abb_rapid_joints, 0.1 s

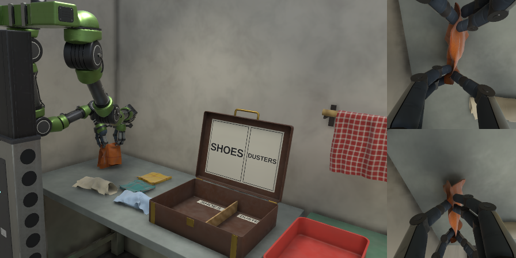R joints -28 35 52 44 -64 118, 602 160 942, -6 16 -99, -18 -97 -15, 0, tips 0 -8 146, 12 11 146, -12 7 148. L joints 0 1 104 33 -99 82, 505 179 941, 22 11 -97, -17 -97 -15, 0, tips 0 7 143, 12 -8 147, -12 -12 145. Torso joints 748. Base. Camera -780 -1379 1532, 80 56 -23, 58 -81 5
T_ROB_R: MoveAbsJ [-28.0,35.2,52.4,44.2,-63.6,118.1], vmax, fine, tool0;
T_ROB_R: g_MoveTo 0.0;
T_ROB_R: Set_thumb [0.0,-8.0,146.1];
T_ROB_R: Set_index [11.5,11.2,145.8];
T_ROB_R: Set_middle [-11.5,6.7,147.9];
T_ROB_L: MoveAbsJ [0.2,1.0,104.2,33.5,-99.3,82.3], vmax, fine, tool0;
T_ROB_L: g_MoveTo 0.0;
T_ROB_L: Set_thumb [0.0,7.0,143.5];
T_ROB_L: Set_index [11.5,-7.9,147.0];
T_ROB_L: Set_middle [-11.5,-12.2,145.1];
Set_torso [748.4];
Set_base [0.0,0.0,0.0];

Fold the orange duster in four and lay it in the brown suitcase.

T_ROB_R: MoveAbsJ [-28.0,35.4,52.1,44.3,-63.4,117.9], vmax, fine, tool0;
T_ROB_R: Set_thumb [0.0,6.8,139.2];
T_ROB_R: Set_index [11.5,3.6,142.8];
T_ROB_R: Set_middle [-11.5,-7.8,141.2];
T_ROB_L: MoveAbsJ [0.2,1.0,104.2,33.4,-99.3,82.2], vmax, fine, tool0;
T_ROB_L: Set_thumb [0.0,-2.1,139.7];
T_ROB_L: Set_index [11.5,2.5,142.1];
T_ROB_L: Set_middle [-11.5,-6.2,143.0];
Set_base [0.0,0.1,0.0];
